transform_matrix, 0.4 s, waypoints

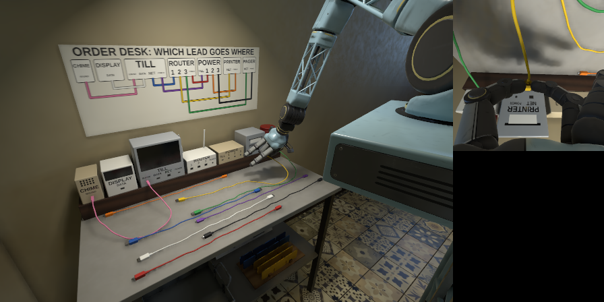R 650 -290 906, 47 -7 -88, 20 98 2, 8, tips 0 -17 158, 30 126 156, 0 14 160, -30 125 156. Base. Camera 67 530 1366, 68 -62 -40, -68 -73 -2
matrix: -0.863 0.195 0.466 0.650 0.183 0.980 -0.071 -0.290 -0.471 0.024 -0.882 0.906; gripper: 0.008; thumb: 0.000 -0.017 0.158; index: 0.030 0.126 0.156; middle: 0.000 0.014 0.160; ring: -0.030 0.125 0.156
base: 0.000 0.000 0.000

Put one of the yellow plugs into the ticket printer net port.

matrix: -0.864 0.161 0.476 0.678 0.156 0.986 -0.050 -0.283 -0.478 0.031 -0.878 0.891; gripper: 0.000; thumb: 0.000 0.000 0.147; middle: 0.000 -0.013 0.142; ring: -0.030 0.126 0.156
